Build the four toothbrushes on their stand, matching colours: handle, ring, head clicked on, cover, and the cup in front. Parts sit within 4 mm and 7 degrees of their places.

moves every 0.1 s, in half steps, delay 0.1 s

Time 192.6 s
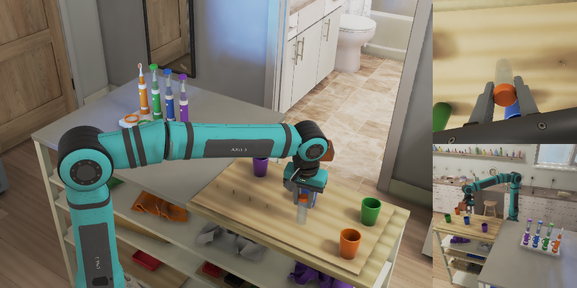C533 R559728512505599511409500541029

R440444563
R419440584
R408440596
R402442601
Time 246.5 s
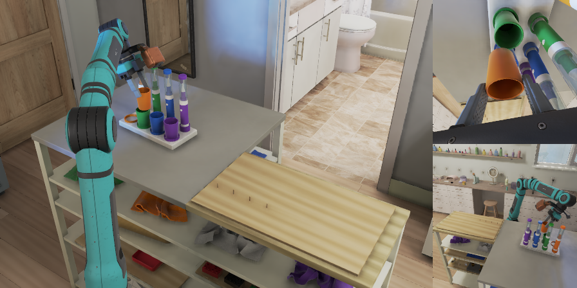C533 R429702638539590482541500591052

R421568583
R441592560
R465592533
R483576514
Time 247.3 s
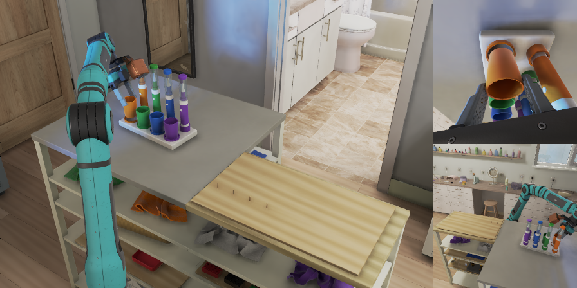C533 R413721655539591483541500591052

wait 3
R502496496
R503496495
hold
hold
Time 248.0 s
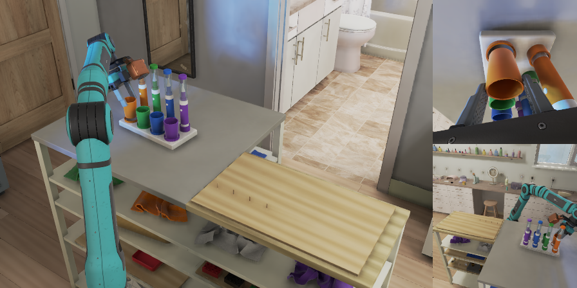C533 R413722655539591483541500591052

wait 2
R503504497
R502512496
R502518496
R500518497
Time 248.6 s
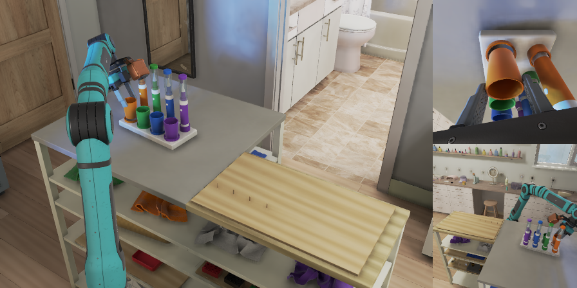C533 R413723655539591482541500591052

R500514497
R500510497
hold
hold
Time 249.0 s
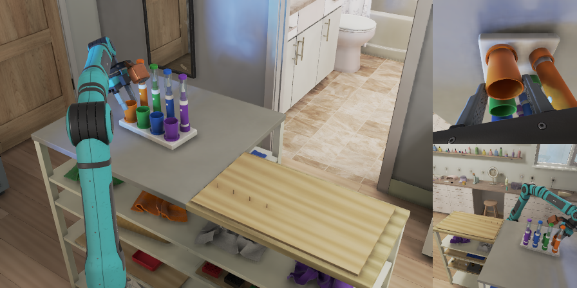C533 R413726655539591483541500591052

hold
R502500499500500500516
hold
hold
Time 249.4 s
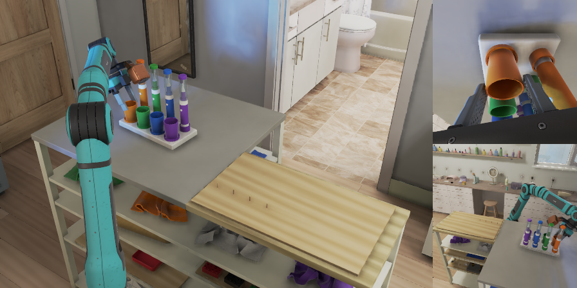C533 R413726655539591483541500591066

hold
R499488496
R499474496
R492450491
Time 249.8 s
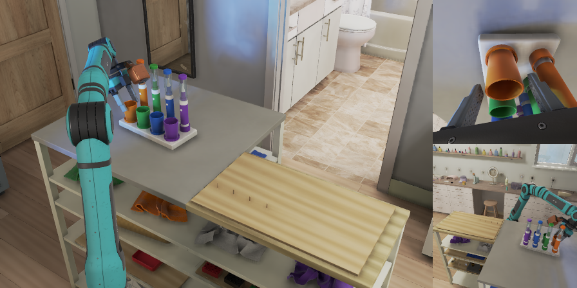C533 R413726655539591483541500591068

R481422482
R465402469
R446396454
R429404443
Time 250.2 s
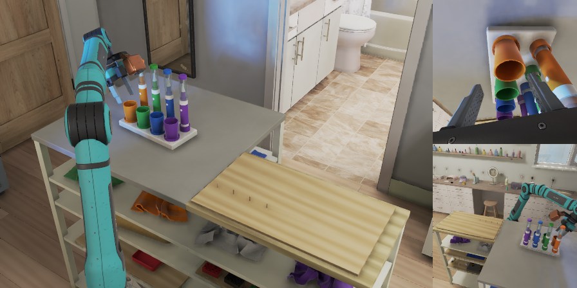C533 R409712651539591483541500591068

R417416432
R410428427
R407442424
R417454432
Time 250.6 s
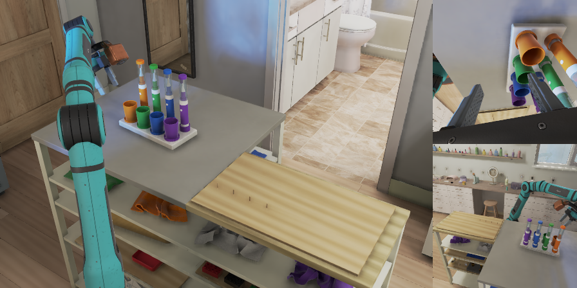C533 R395700641539590483541500591068

R433468444
R457480463
hold
R491494489
